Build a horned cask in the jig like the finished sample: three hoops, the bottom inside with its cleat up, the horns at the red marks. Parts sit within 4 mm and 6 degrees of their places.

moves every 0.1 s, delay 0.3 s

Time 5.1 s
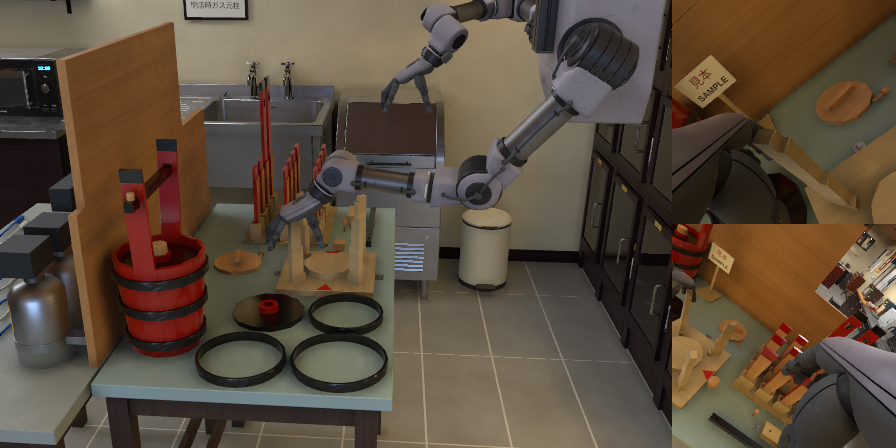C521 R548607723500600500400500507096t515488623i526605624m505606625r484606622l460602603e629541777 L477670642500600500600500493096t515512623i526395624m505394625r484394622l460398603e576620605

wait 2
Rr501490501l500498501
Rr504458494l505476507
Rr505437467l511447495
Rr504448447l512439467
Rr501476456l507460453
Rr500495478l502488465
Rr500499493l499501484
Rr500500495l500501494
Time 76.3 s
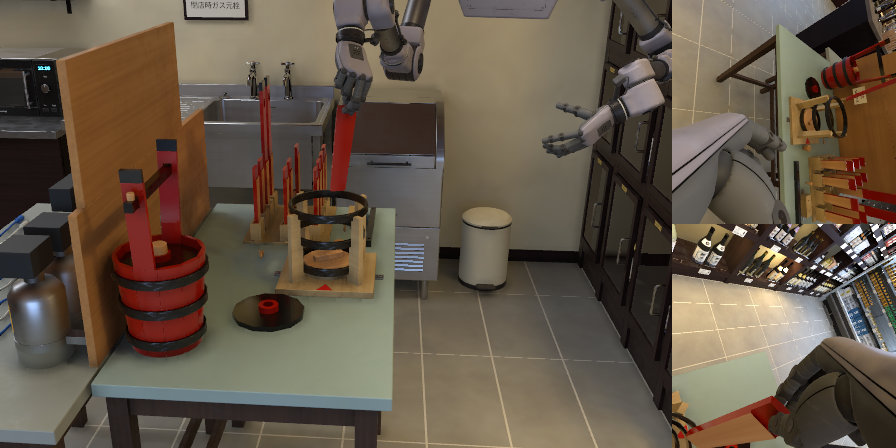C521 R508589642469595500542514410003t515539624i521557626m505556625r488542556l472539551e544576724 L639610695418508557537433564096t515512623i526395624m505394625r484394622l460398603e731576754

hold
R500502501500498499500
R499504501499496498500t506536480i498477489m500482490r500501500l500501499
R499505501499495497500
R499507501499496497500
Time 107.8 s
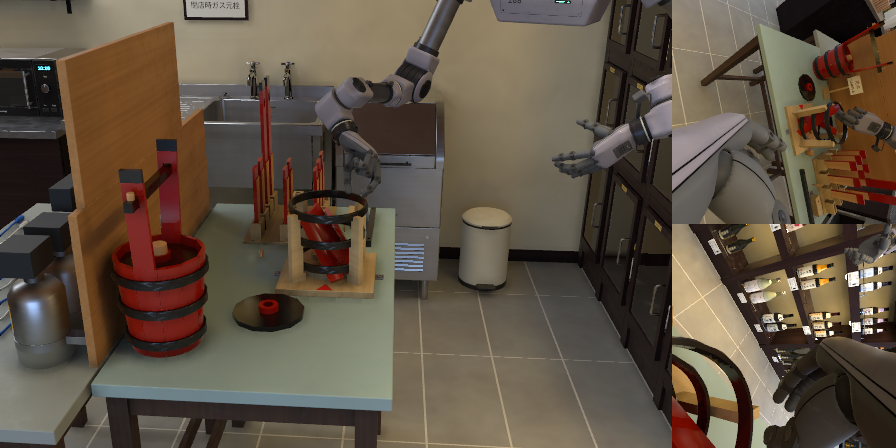C521 R513641654476577440596508473023t515528625i522566625m505566625r489540566l473538559e553594746 L636610650436508576553433552096t515512623i526395624m505394625r484394622l460398603e740576683

B544546449
B546548446
B548549445
B548548445
B549549443
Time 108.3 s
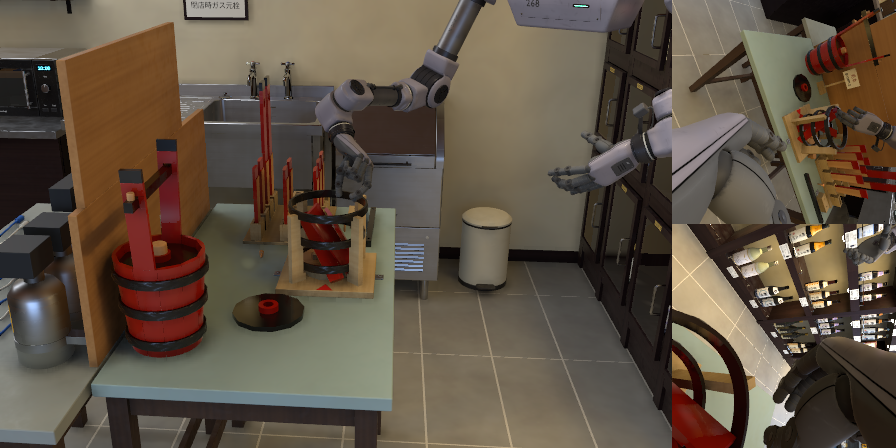C521 R506640647466577445589508456023t515528625i522566625m505566625r489540566l473538559e563593730 L627610621451508587562433541096t515512623i526395624m505394625r484394622l460398603e736576633

B550550442
B550551442
B552553440
B552552440
B553553438
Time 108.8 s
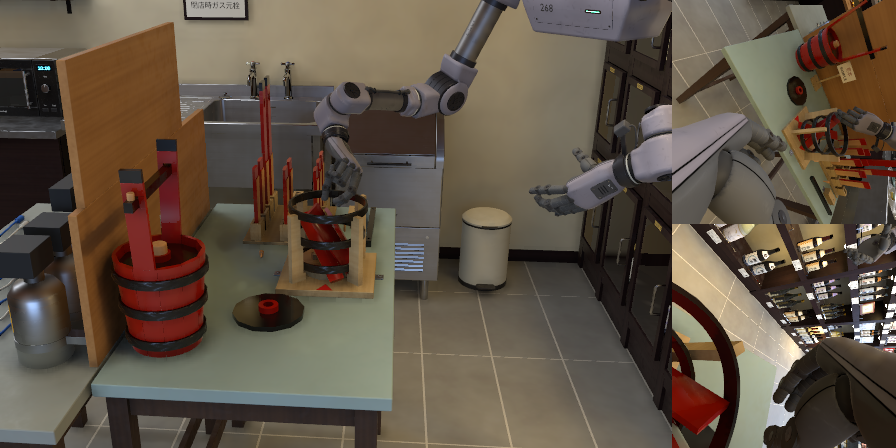C521 R498640639455576454577508437023t515528625i522566625m505566625r489540566l473538559e571593708 L610610588471508595569433527096t515512623i526395624m505394625r484394622l460398603e719576577

B553553439
B552553440
B553554438
B553554438
B553553439
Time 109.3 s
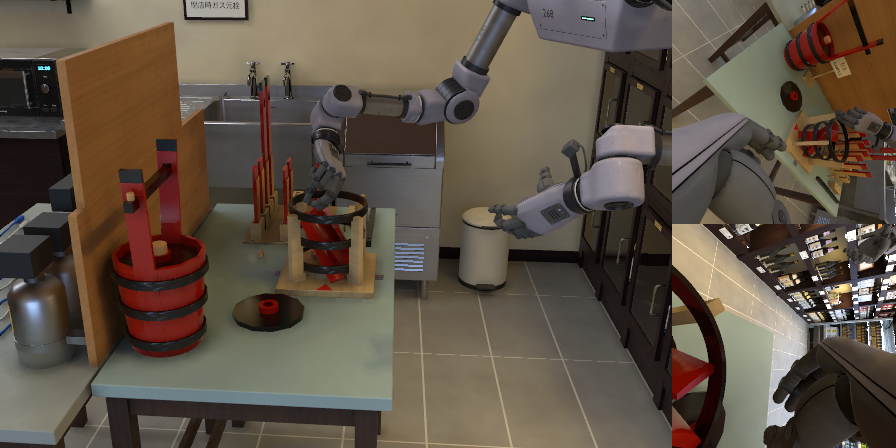C521 R487640634445576466561508421023t515528625i522566625m505566625r489540566l473538559e574593684 L584610558494508599573433510096t515512623i526395624m505394625r484394622l460398603e688576522

B552552441
B550551442
B549550443
B549549444
B549549444
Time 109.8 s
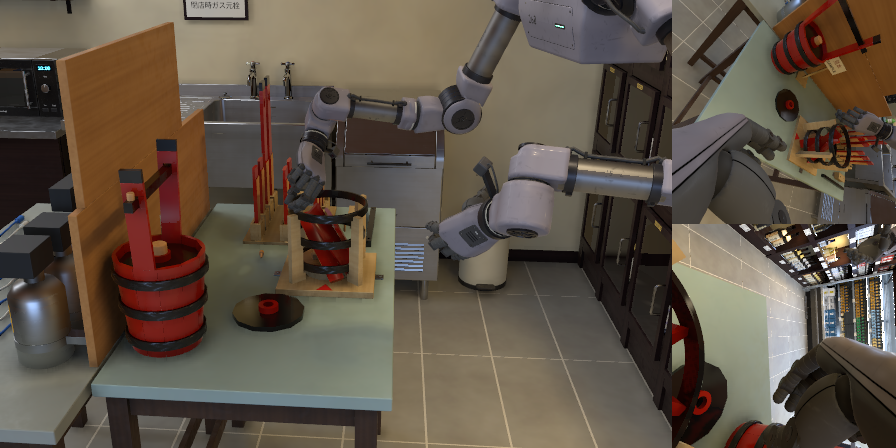C521 R475640631439576479541508409023t515528625i522566625m505566625r489540566l473538559e572593660 L552610534517508598574433493096t515512623i526395624m505394625r484394622l460398603e644576476

R499499500 B547549445
B545546447
B544545448
B542543451
B541542453
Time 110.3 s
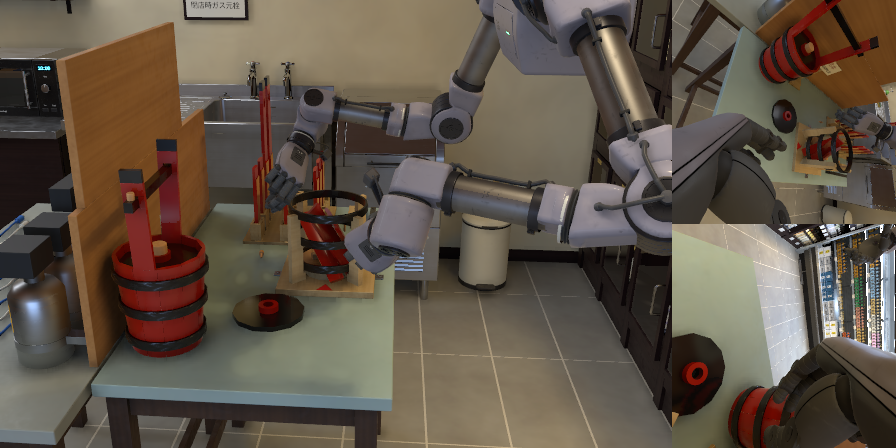C521 R463640631436576493520508402023t515528625i522566625m505566625r489540566l473538559e564593638 L518610520538508592571433477096t515512623i526395624m505394625r484394622l460398603e595576443

B539540455
B536538457
B535537458
B533534461
B530532465
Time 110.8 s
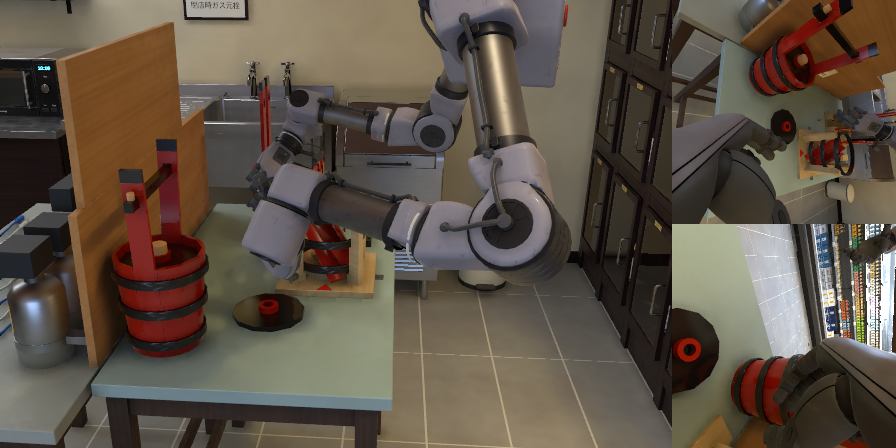C521 R454640633436576505502508400023t515528625i522566625m505566625r489540566l473538559e554593621 L487610514554508584565433464096t515512623i526395624m505394625r484394622l460398603e548576424

B528530466
B526528469
B524525472
B521523475
B519521477
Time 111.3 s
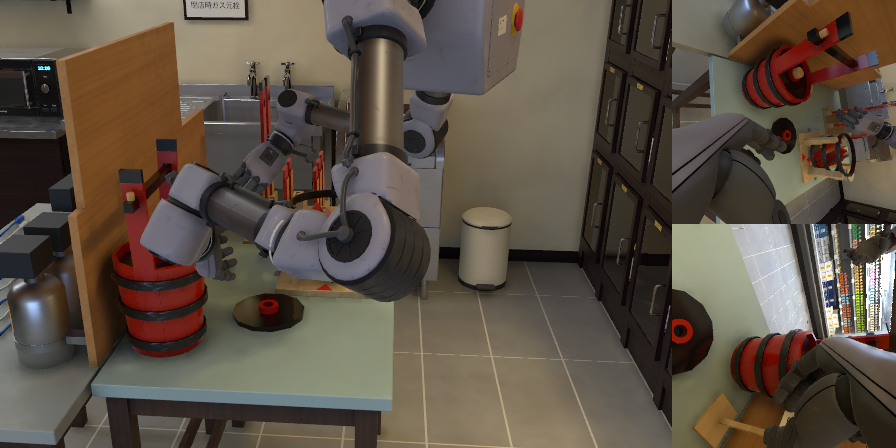C521 R447640636437576515487508401023t515528625i522566625m505566625r489540566l473538559e544593610 L462610513566508575559433455096t515512623i526395624m505394625r484394622l460398603e510576415

B516517481
B513514484
B511512487
B508509490
B505506493
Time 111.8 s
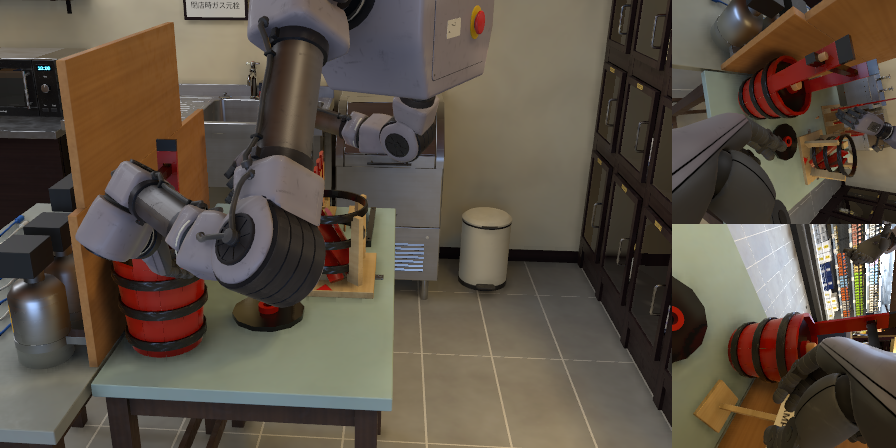C521 R443640638439576520478508403023t515528625i522566625m505566625r489540566l473538559e537593603 L446610515573508568555433450096t515512623i526395624m505394625r484394622l460398603e484576413

B503504496
hold
hold
hold
hold
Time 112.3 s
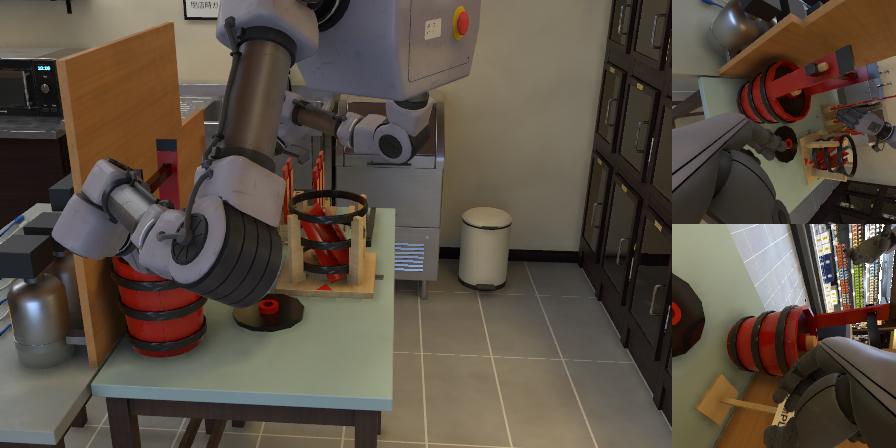C521 R441640639440577523474508404023t515528625i522566625m505566625r489540566l473538559e534593601 L440610516575508566553433448096t515512623i526395624m505394625r484394622l460398603e475576412

hold
R502496501498509499500
R504492501496518497500
R507492501494523496500
R509492503493527497500
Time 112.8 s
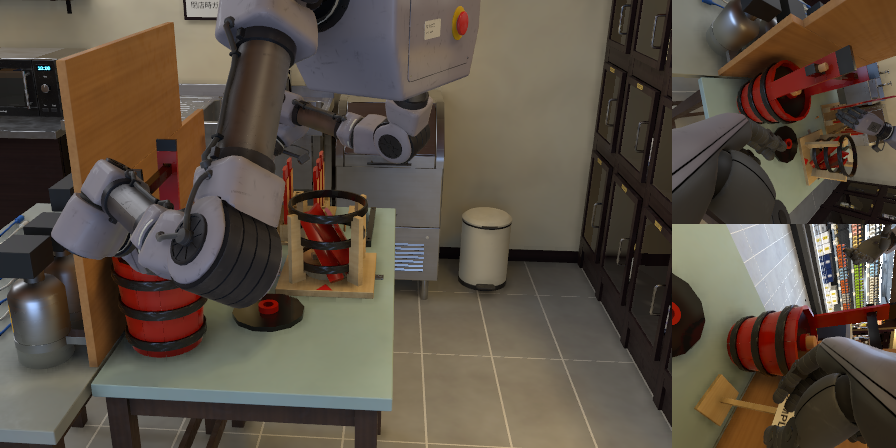C521 R441640640440577523473508404023t515528625i522566625m505566625r489540566l473538559e534593601 L440610516575508566553433448096t515512623i526395624m505394625r484394622l460398603e475576412

R511493504492528498500
R511495504492528499500m500499500
R511495504492529499500
R511496504492528500500
R512496505493529501500
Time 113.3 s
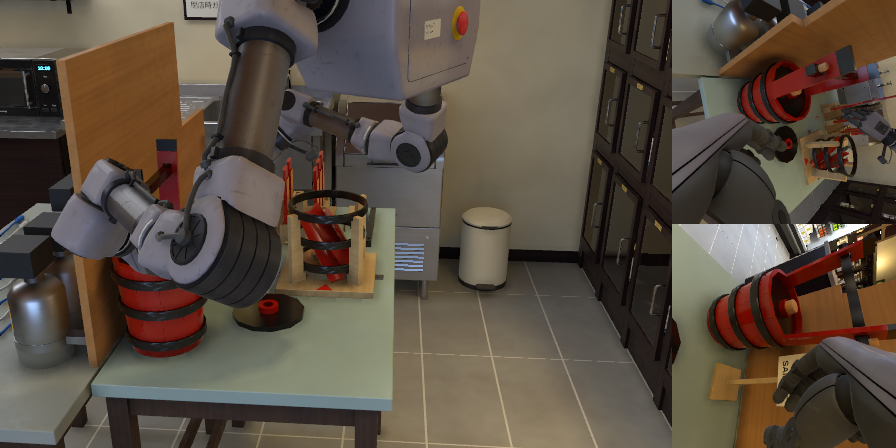C521 R447636642460584537432500427023t515528625i522566625m505566625r489540566l473538559e543596595 L440610516575508566553433448096t515512623i526395624m505394625r484394622l460398603e475576412

R513497505493528502500
R512497504493528503500
R512497505493529503500
R512499504493528504500
R513499505494528504500
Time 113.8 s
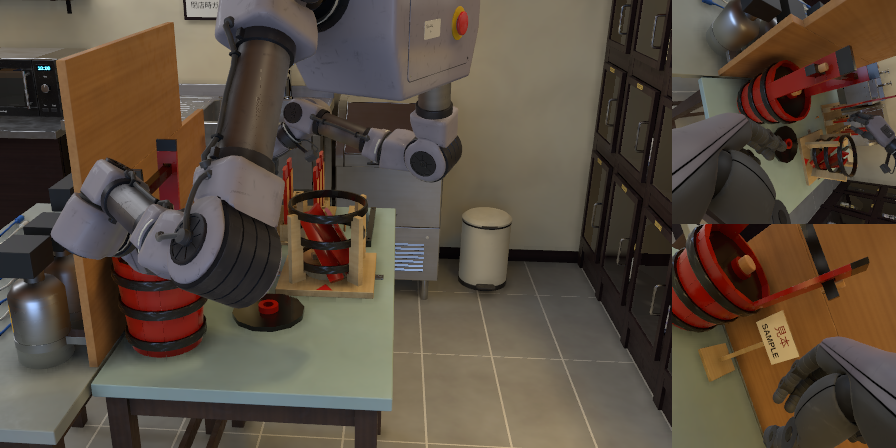C521 R454634645480590540404490474022t515528625i522566625m505565625r489540566l473538559e549598586 L440610516575508566553433448096t515512623i526395624m505394625r484394622l460398603e475576412

R514499505494529505500
R514499504495529506500
R515500504496529506500
R514501504497529507500
R514501503498528507500
